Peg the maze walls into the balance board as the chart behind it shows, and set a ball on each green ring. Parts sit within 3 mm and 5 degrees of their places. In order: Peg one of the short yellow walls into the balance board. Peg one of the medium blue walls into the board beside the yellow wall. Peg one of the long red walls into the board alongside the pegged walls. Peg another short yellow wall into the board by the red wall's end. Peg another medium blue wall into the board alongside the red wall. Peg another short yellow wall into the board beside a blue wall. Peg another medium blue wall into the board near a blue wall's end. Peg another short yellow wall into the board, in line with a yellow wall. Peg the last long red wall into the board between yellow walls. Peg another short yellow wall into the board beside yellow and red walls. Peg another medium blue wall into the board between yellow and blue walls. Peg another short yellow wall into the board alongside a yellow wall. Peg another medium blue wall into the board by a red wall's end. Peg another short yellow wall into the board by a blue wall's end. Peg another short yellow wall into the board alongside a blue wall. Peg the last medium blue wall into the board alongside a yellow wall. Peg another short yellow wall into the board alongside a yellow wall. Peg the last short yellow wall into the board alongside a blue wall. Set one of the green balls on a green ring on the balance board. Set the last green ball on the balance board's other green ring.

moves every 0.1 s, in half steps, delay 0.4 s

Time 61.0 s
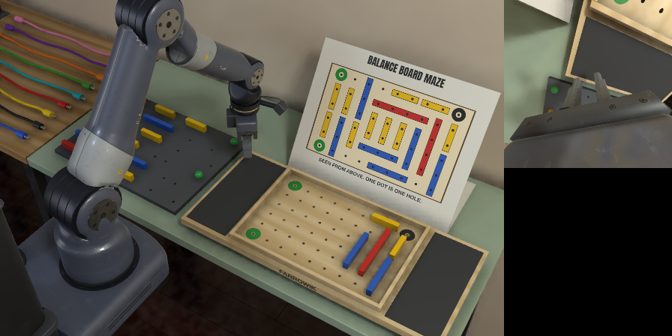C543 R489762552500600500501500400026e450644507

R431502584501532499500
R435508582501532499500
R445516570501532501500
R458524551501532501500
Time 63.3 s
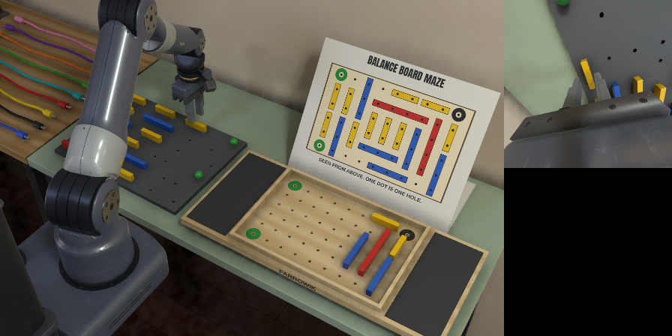C543 R456770593500600500442500418026e436657531

R500504497
R500498497500500500500
R500498497500500500474
hold
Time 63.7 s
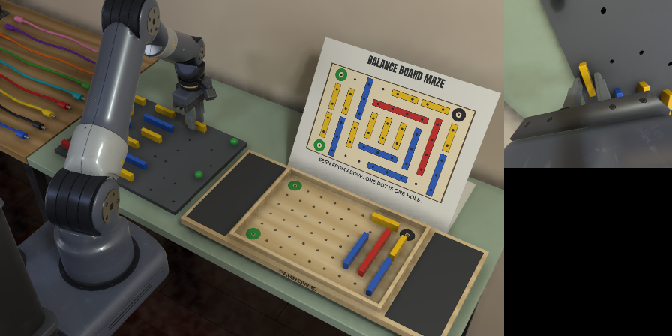C543 R456776593500600500442500418026e437660533

hold
hold
hold
hold
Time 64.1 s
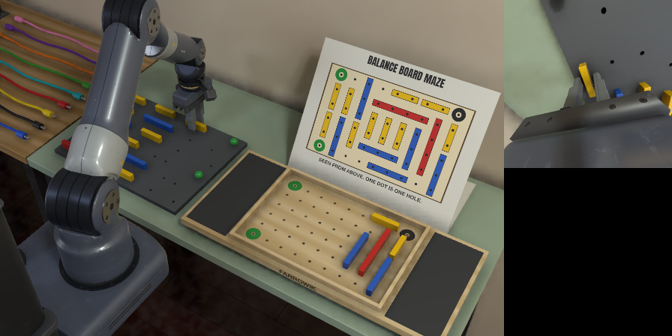C543 R456776593500600500442500418019e437661534

R500494497
R501480499
R503464497
R506450491500494500500
R513442482500486500500
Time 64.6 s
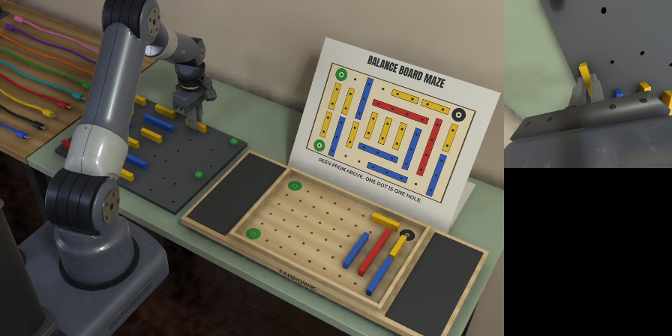C543 R456776593500600500442500418011e437661534

R529442462500476500500
R546452442500470500500
R558470425499468501500
R565484418499468501500
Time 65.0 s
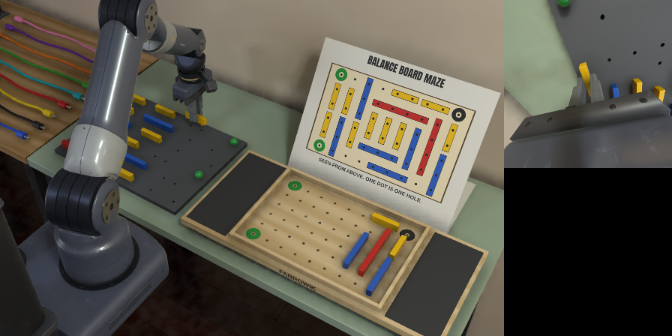C543 R457769593500600500444500417011e436657531

R567494415500468500500
R566498416500470500500
R567498415500468500500
R566498416500468500500
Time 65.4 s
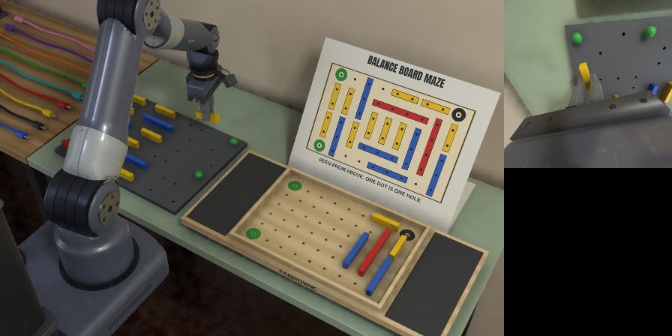C543 R466760581500600500462500407011e439649521

R565500418500468500500
R567498418499468499500
R567498415499468499500
R567500415500468500500
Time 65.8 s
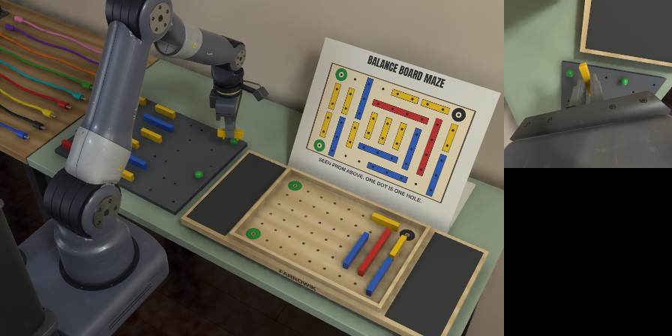C543 R483759561500600501488501401011e446644511

R567500415500468500500
R567498418500468500500
R565498418500468500500
R565498418499468499500
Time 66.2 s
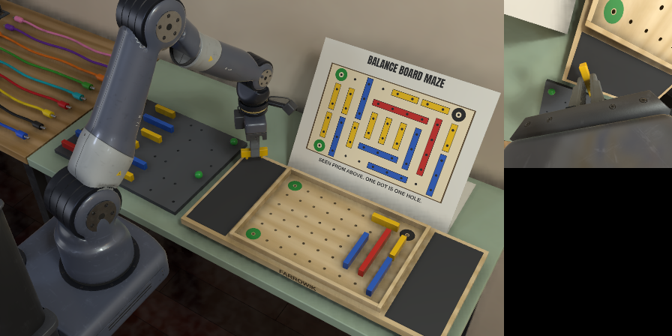C543 R497759542500600500513500401011e452642502

R566500416499468499500
R566500416500468500500
R569500416500468500500
R566498419500468500500
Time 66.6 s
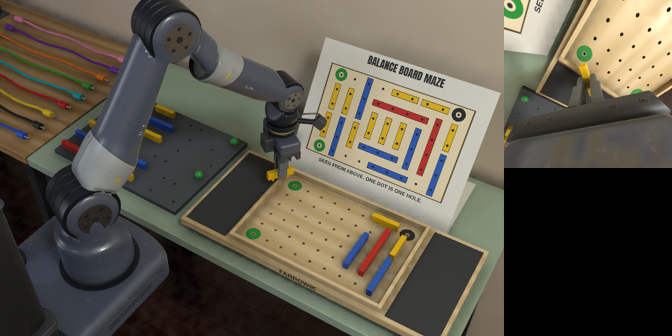C543 R512759524500600501536501407011e459642493

R565498418500468500500
R565500420499468499500
R556504429499468499500
R545504443500468500500
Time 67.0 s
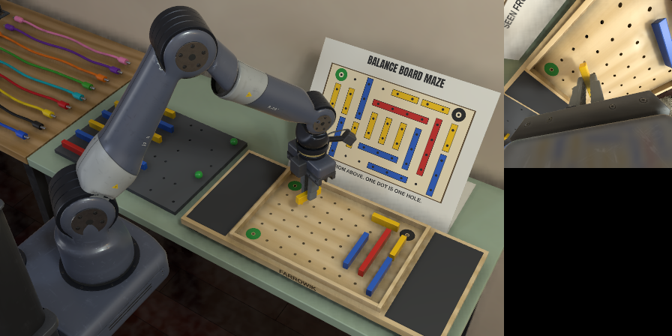C543 R528759506500600501558501418011e467645485

R529508462500476500500
R520510474499482499500
R510506487
hold
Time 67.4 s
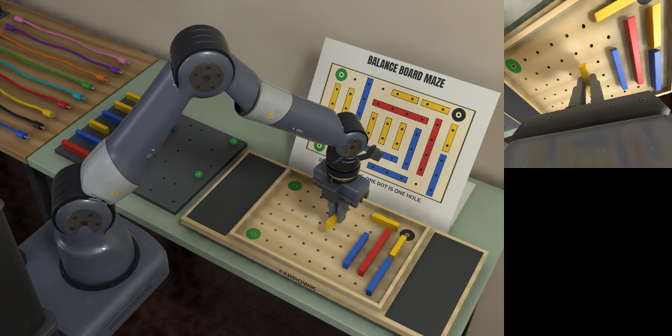C543 R541760489500600500576500435011e475649477

hold
hold
hold
hold
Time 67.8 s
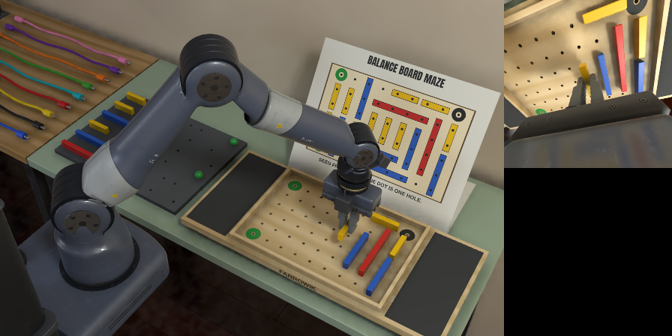C543 R545761484500600500582500443011e478652475

R496500501
hold
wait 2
R500512500
R499526501
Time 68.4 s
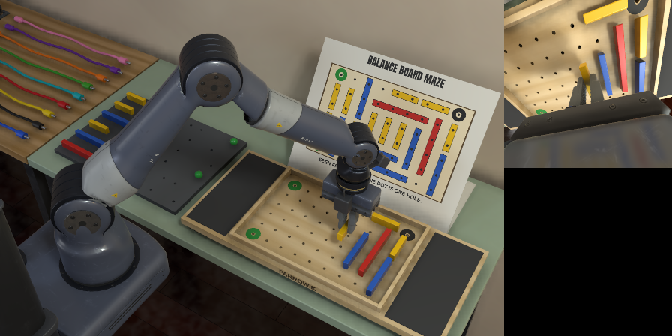C543 R544761485500600500582500443011e478652475

R497530500
R497524500
R499522499
R499520499
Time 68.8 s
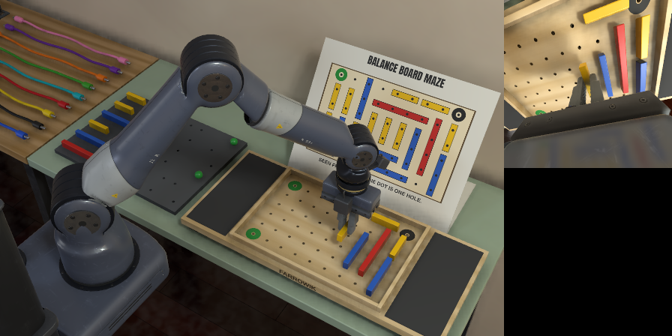C543 R545762485500600500582500443011e479652475

hold
R499502501
hold
hold
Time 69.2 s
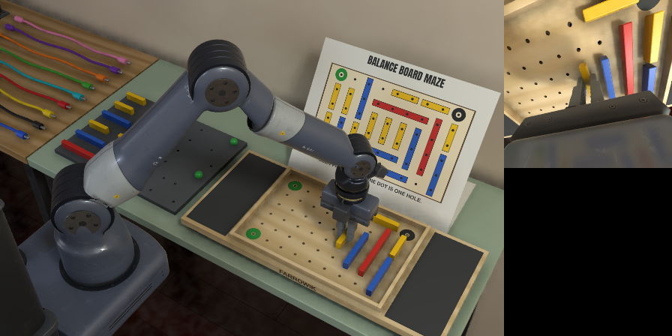C543 R544769485500600500582500443011e481655475

R500500500
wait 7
R500500500500500500510
R500500500500500500508
hold
R497498500
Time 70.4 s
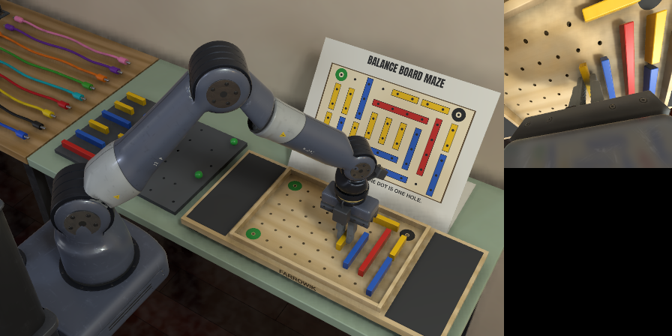C543 R544770485500600500582500443011e482656475

R497492500
R497474500
R494460503
R475462514500506500500
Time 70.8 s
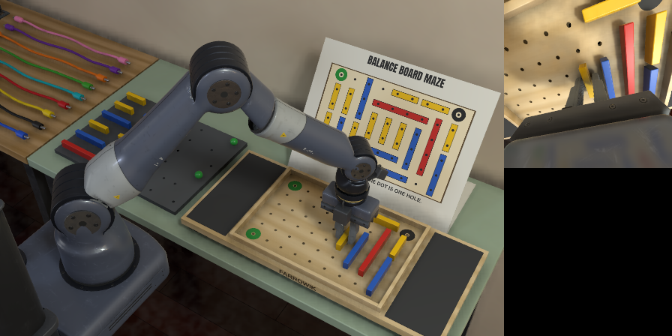C543 R545770485500600500582500443019e482656475

R451476527500514500507
R431486539500524500500
R417494547500530500500
R408498553500532500500
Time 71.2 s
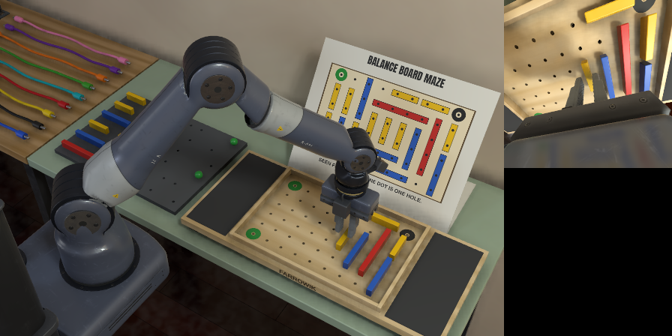C543 R544765485500600500582500443019e479653475

R406498553500532500500
R403498556500532500500
R404500554500530500500
R404500554500530500500
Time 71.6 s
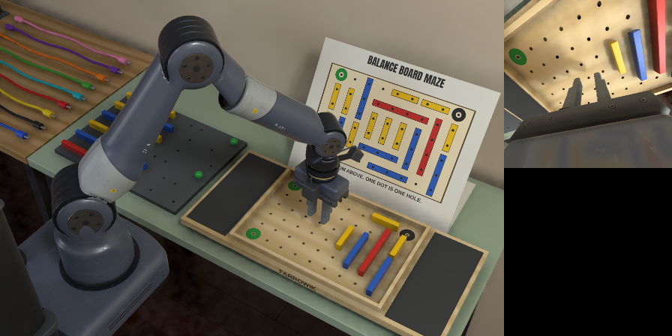C543 R528762495500600500570500429026e470646479

R403498556501532501500
R404498554501532501500
R407500554500532500500
R406500556500532500500
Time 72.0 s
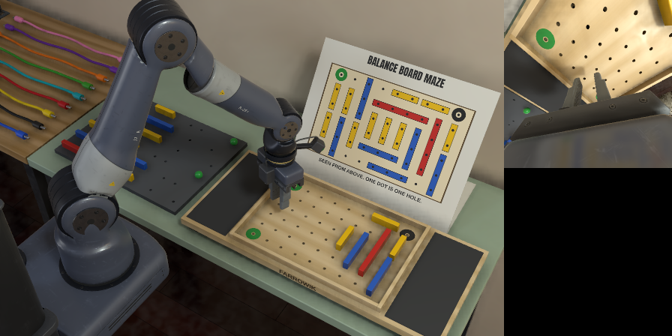C543 R507762507501600499551499414026e459639484

R406498556501532501500
R404498554501532501500
R407500554500532500500
R406500556500532500500
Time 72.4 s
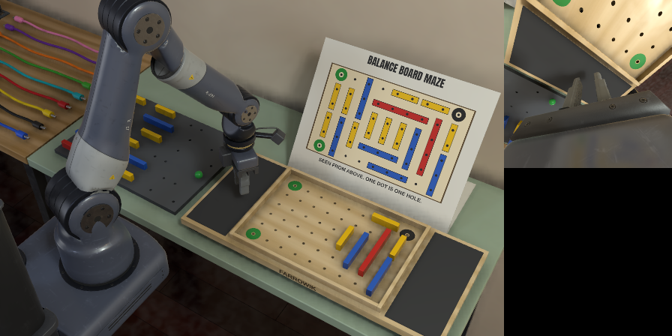C543 R486762520501600499529499404026e448635489

R406500556501532501500
R406498556501532501500
R408498556500532500500
R406500556500532500500
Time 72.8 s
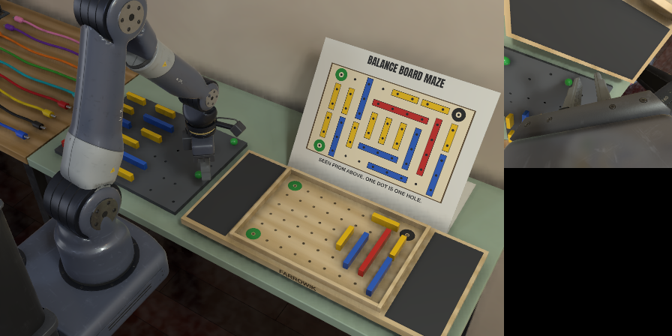C543 R467762530501600499507499400026e438633494

R404502557501532501500
R407504557501532501500
R413510554501532501500
R424520546501532501500
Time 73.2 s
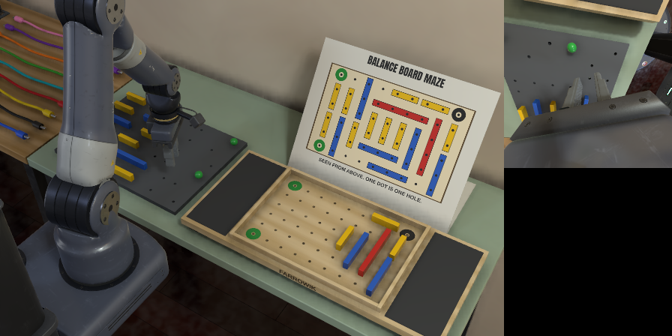C543 R443762544501600499480499402026e428633499

R444526534501530501500
R466528523500524500500
R483526511500518500500
R494514503
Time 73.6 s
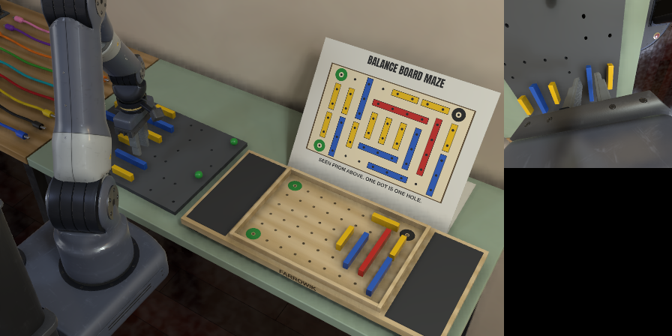C543 R425763555500600500460500408026e419636507

R500504500501502501500
hold
hold
hold
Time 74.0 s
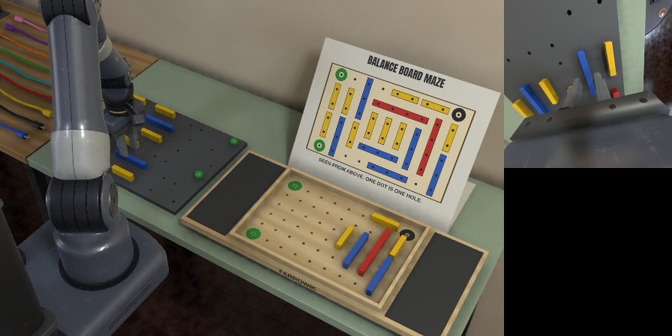C543 R416769560500600499444500417026e415640514

hold
R503498497
R504498496
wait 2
R501502499
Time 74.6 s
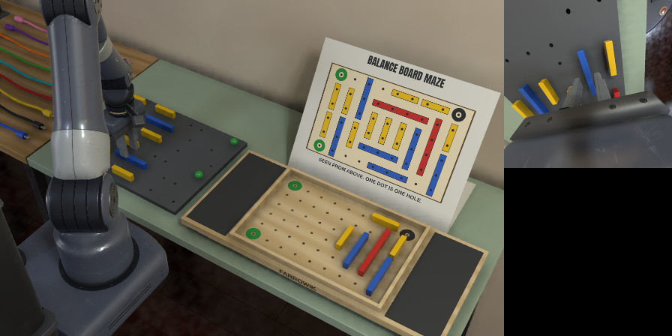C543 R416770560500600500443500418026e415640515

R500516497
R499528499
R499530499
R501524499
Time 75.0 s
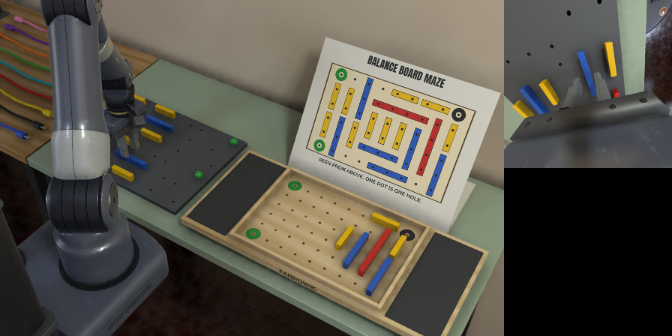C543 R417770560500600500443500418026e416640515

R501512496
hold
hold
R500500500500500500474
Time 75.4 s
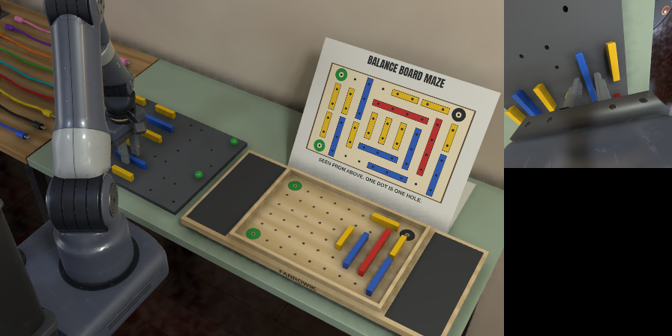C543 R416775560500600500443500418026e416643519

hold
hold
hold
hold
hold
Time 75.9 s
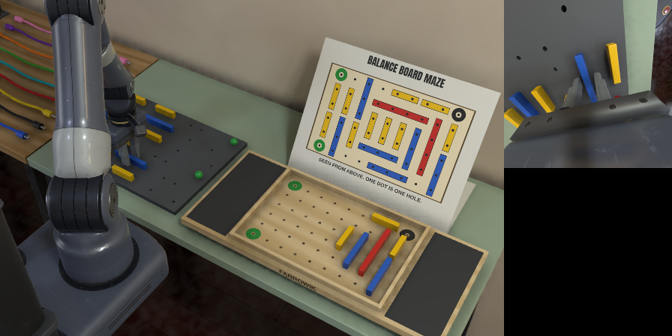C543 R416776560500600500443500418026e416644520

R501496499
R501480499
R503464497
R508450491
R517444486
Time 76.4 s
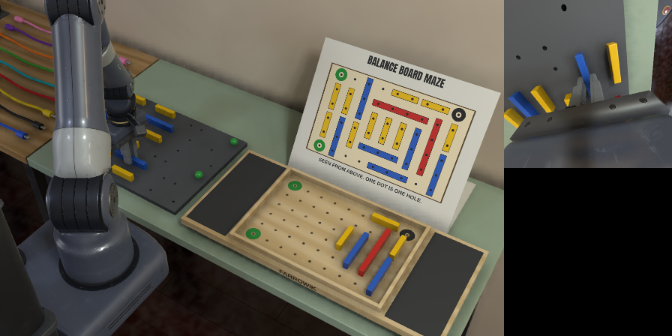C543 R416777560500600500443500418011e416644520

R535444470
R553450454
R569468442
R579486435
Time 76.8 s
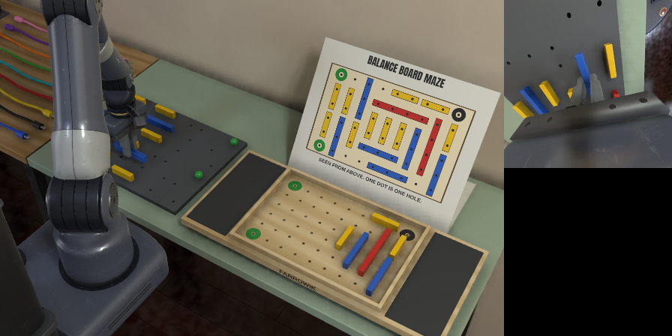C543 R417768559500600500443500418011e416640514

R583496433
R582500432
R582500432
R582500432
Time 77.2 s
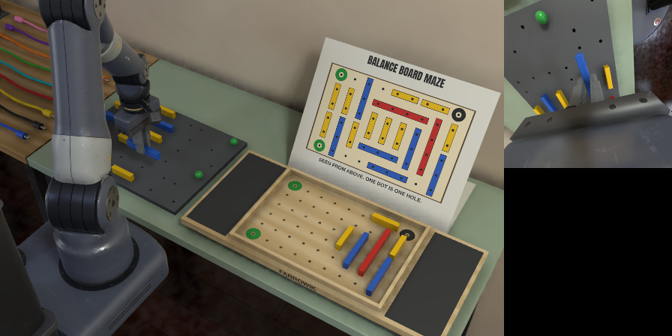C543 R430759549500600500443500418011e420633501

R582500432
R583500433500500500500
R583500433
R582500435
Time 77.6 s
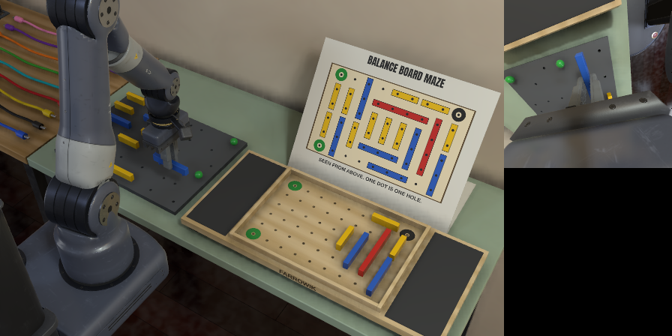C543 R446759536500600500443500418011e427631493

R582500435
R583500433
R583500433
R582500435
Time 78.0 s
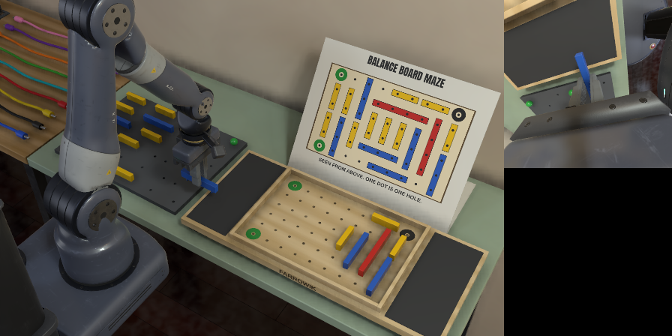C543 R466759519499600500443500418011e434630487

R582500435499498499500
R584500432
R583502433
R585502434500500500500
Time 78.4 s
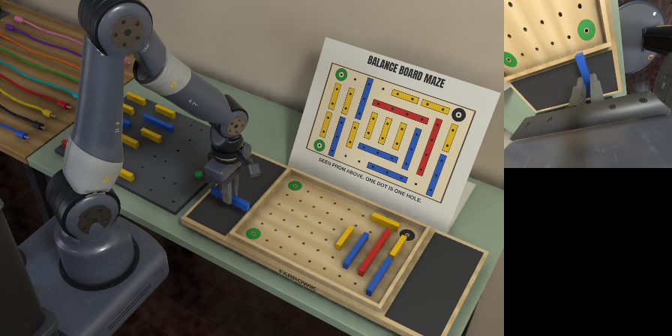C543 R484759505500600500443500418011e441631481

R585500434
R582500435
R583500433
R579500435
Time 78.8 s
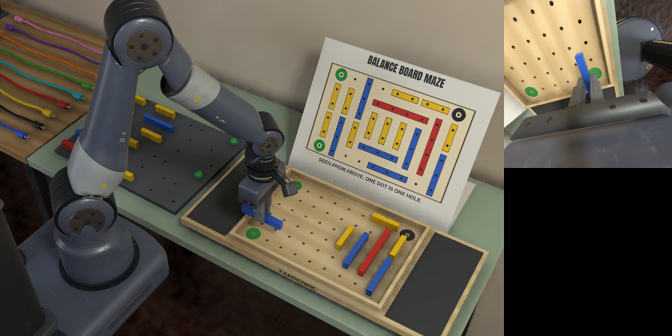C543 R502759490500600500443500418011e451634476

R569502442
R556506454
R539510469
R524512481
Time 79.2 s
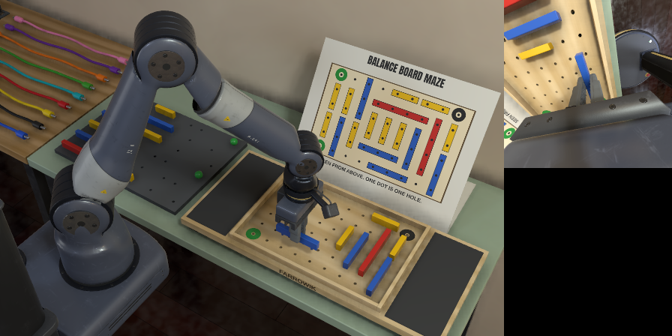C543 R520759476499600500443500418011e462639471

R511506491
hold
hold
hold
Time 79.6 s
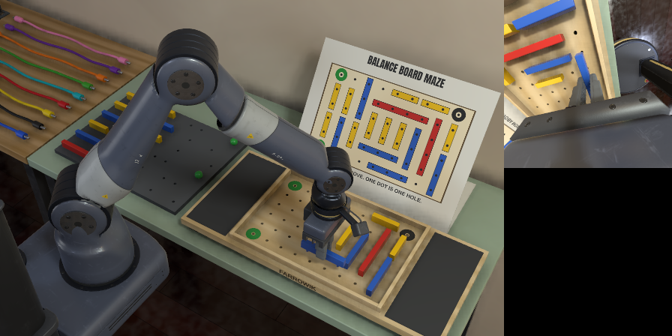C543 R531761466500600500443500418011e470644466

hold
hold
R496500501
hold
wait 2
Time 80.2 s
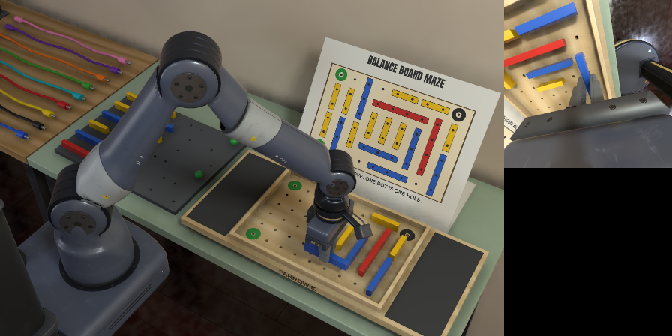C543 R532762466500600500443500418011e471645465

R500512500
R500526500
R500528500
R497524500
R497522500
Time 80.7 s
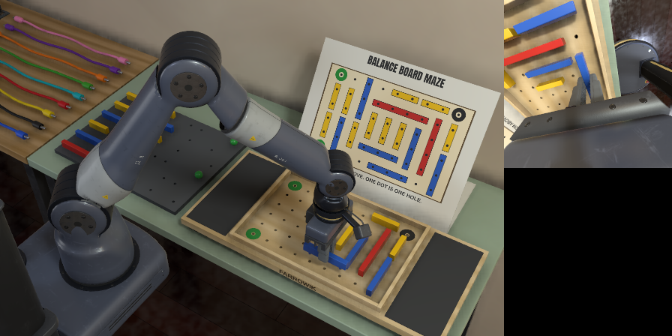C543 R532762466500600500443500418011e471645466

R497520500
R499512501
hold
hold
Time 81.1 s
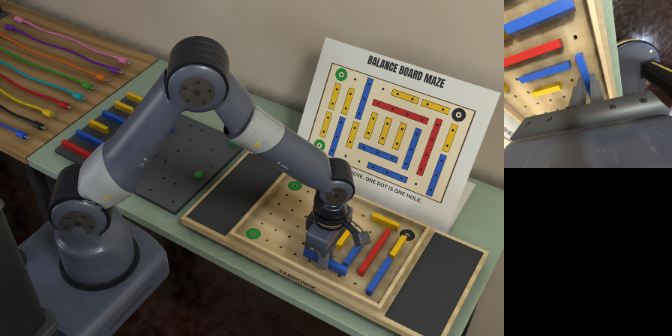C543 R532767466500600500443500418011e474647466

R499502501501500499510
R499502501501500499508
hold
R499498499
